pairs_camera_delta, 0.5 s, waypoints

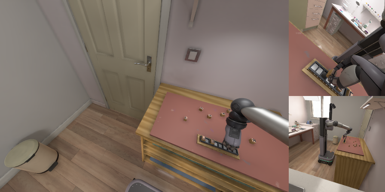R 398 229 480, 22 63 74, -43 75 -51, 8, tips 13 24 104, 13 53 105, 6 38 54, -8 36 48. Base. Head 23 45. Camera 1437, 0 -71 -71

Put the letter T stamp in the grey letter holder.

position x=+7 y=+2 z=+0 rotation rx=+0.0 ry=-0.8 rz=-2.1 grip=-8 thumb thumb_x=+0 thumb_y=+5 thumb_z=-2 index index_x=+1 index_y=-6 index_z=-2 middle middle_x=+0 middle_y=+0 middle_z=+0 ring ring_x=+0 ring_y=+0 ring_z=+0
